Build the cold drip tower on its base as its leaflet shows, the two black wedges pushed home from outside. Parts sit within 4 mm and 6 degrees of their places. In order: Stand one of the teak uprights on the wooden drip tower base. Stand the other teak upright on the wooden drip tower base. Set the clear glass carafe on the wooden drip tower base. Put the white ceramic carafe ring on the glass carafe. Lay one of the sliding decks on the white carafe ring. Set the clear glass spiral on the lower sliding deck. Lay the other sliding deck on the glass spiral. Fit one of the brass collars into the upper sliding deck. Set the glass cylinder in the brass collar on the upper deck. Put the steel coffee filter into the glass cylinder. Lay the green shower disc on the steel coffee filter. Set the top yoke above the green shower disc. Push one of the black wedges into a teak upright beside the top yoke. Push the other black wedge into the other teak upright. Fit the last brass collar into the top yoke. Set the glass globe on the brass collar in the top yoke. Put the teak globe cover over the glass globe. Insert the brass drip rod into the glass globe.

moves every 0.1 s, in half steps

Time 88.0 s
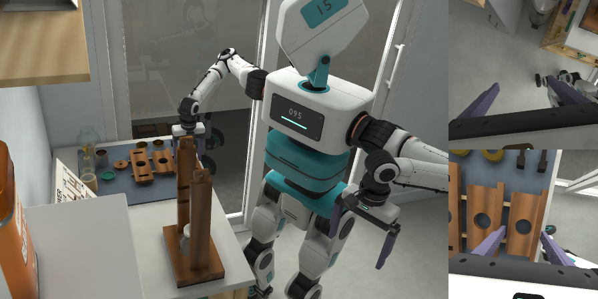C533 R472756616498600505595500531092e512660671 L594698440500600500430500572128e667645449

R500504500
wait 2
R500500500500500500460
R500500500500500500460
R500500500500500500460
hold
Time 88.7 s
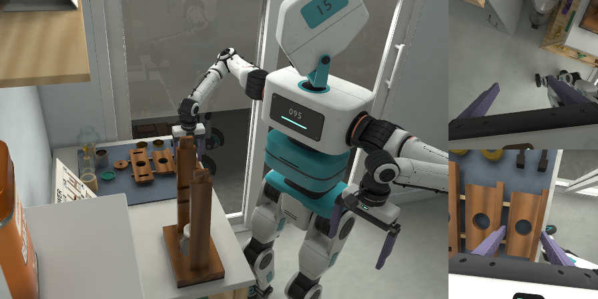C533 R472756616498600505595500531084e512660671 L594698440500600500430500572128e667645449

R500500500500500500460
R500500500500500500490
R500500500500500500490
R500500500500500500490
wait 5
R500478500
R500456497
R500444479500500497500
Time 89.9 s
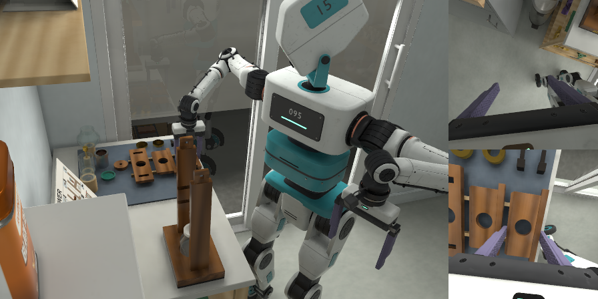C533 R472753616498600505595501531083e514660671 L594698440500600500430500572128e667645449

R502442456501500496500e467504486
R502452429504500496500e429502471
R503466409505500494500e397494451
R509474400505500494500e387490434
R513476399505500494500
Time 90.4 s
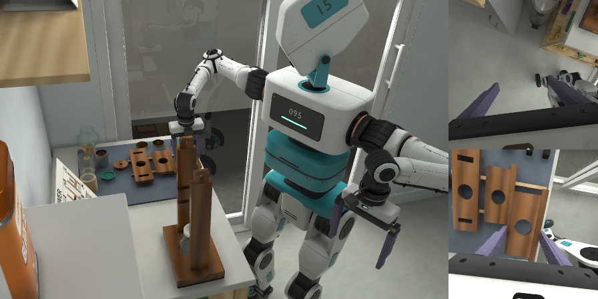C533 R473740596502600509595495531083e493659661 L594698440500600500430500572128e667645449

R520476400
R524476401501498496500
R530478403501496499500
R534478405
R541478406501496501500e444472388
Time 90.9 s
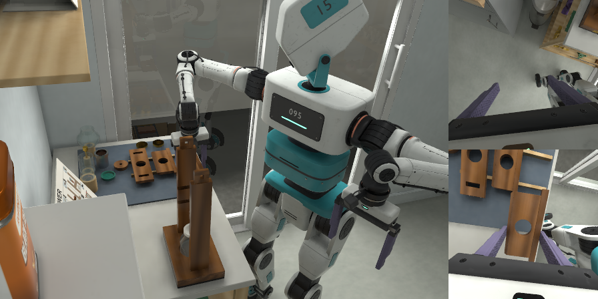C533 R480733569504599512594492532083e469652634 L594698440500600500430500572128e667645449

R549480409501496501500e455470379
R553482413500496506500
R559484416499494507500
R560484417499494504500
R557484415499496504500
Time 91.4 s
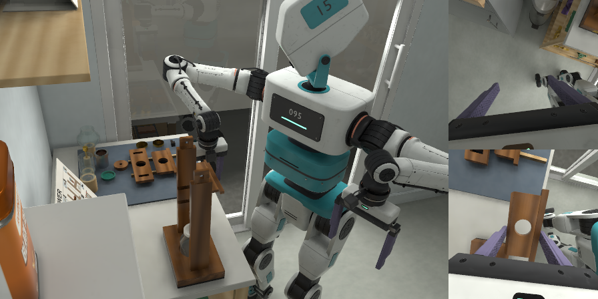C533 R493729547499599514593496536083e461646600 L594698440500600500430500572128e667646449

R552484409497498503500e510482383
R547482408496500502500e518482396
R540478404496502502500e523486405
R533476400493504502500e526488416
R525478399493506499500
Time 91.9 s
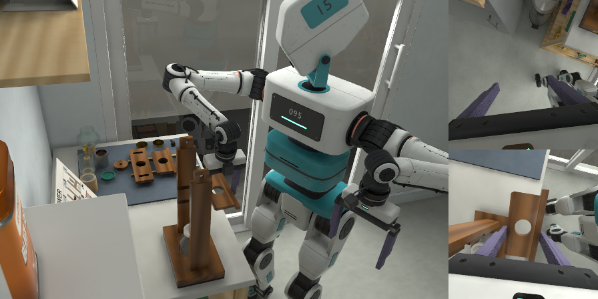C533 R507723519496599511593500536083e466641571 L594698440500600500430500572128e667645449

R517478397491506498500
R504482402491506498500
R494488411491506498500
R484498434
R479506457
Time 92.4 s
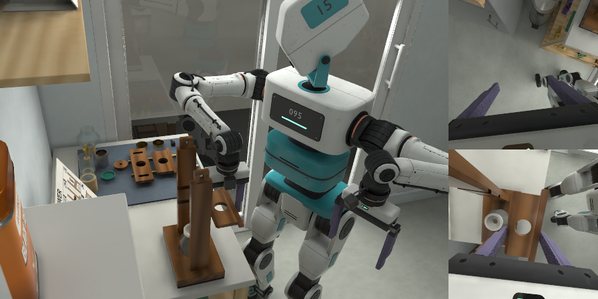C533 R508719495499600506595499531083e473643556 L594698440500600500430500572128e667645449

R483506480497500500500
hold
hold
hold
Re501488501
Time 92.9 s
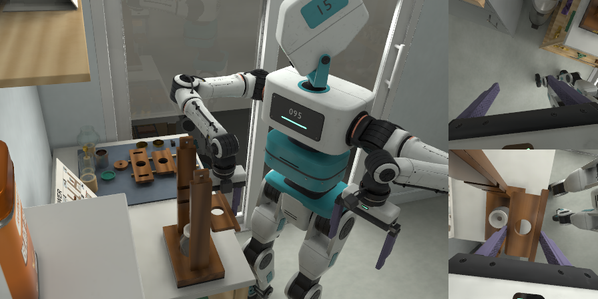C533 R506720492499600505595500530083e474644555 L594698440500600500430500572128e667645449

Re508470497
Re513452498
Re518448495
Re520448496
Re521454495
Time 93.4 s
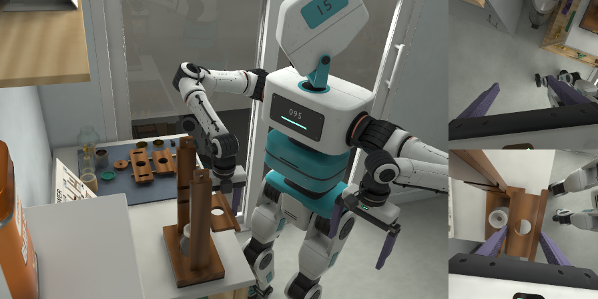C533 R506720492499600505595500531083e477632555 L594698440500600500430500572128e667646449

hold
hold
hold
R497498497
R493498496
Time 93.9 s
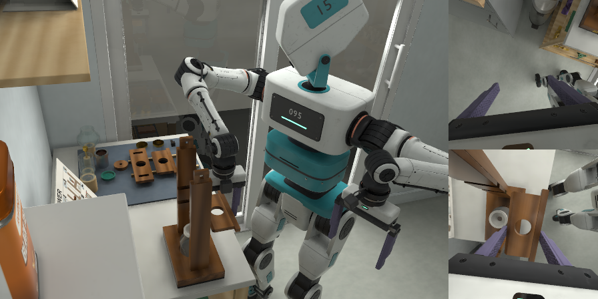C533 R506720492499600505595500531083e479629554 L594698440500600500430500572128e667645449

R486498495
R481500494
R477500493
R475500491
R484500494
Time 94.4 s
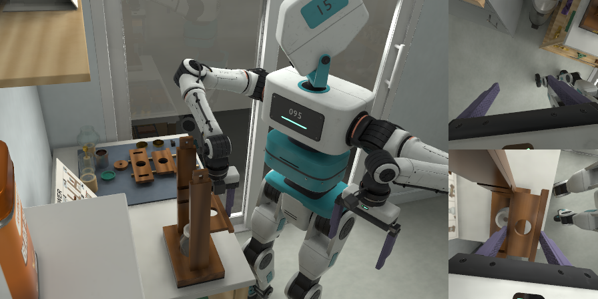C533 R501720490499600505595500531083e478631555 L594698440500600500430500572128e667645449

R494500497
hold
hold
R497498500
R483500495
R468500490e501502496
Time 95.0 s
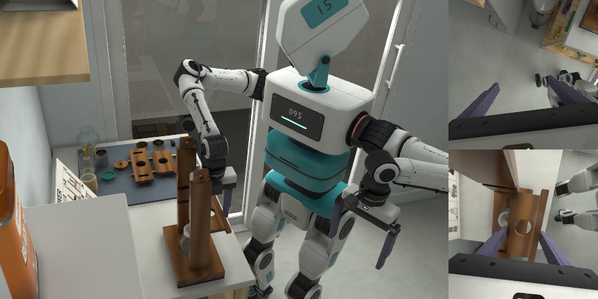C533 R498720489499600505595500531083e477631555 L594698440500600500430500572128e667645449

R461500487
R460500485
R460500488
R465500491
R481500494
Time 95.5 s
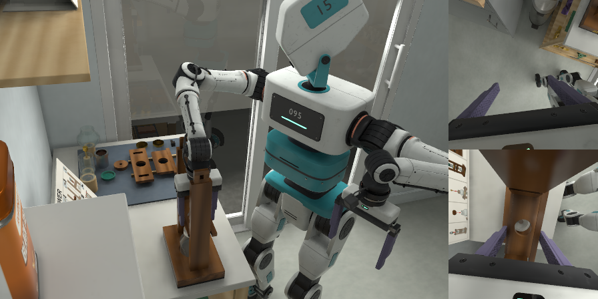C533 R489720486499600505595499531083e477634554 L594698440500600500430500572128e667645449

R494500497
hold
hold
R500500500500500500510
R500500500500500500509
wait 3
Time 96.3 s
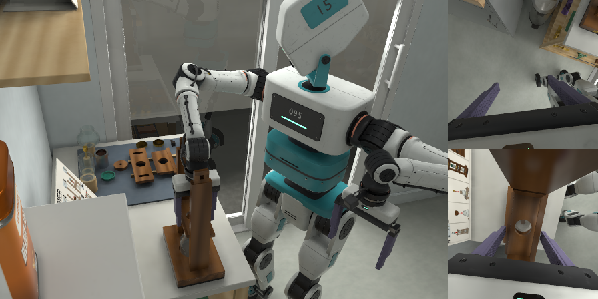C533 R487720486498600505595500531092e477634554 L594698440500600500430500572128e667645449

hold
R500494500
R500484500
R500474500
R500468500
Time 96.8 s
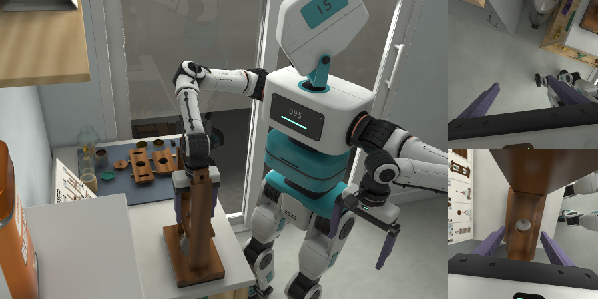C533 R487717486498600505595500530092e477632555 L594698440500600500430500572128e667645449

R500476500
R500490500
hold
hold
R500478500500500500474e506482503
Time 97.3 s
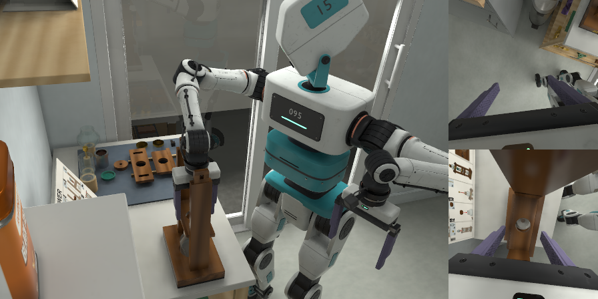C533 R487713486499600505595500531092e477631555 L594698440500600500430500572128e667645449

R499454501
R497434506
R498422509
R496414507
R498414509501498501500e515460510
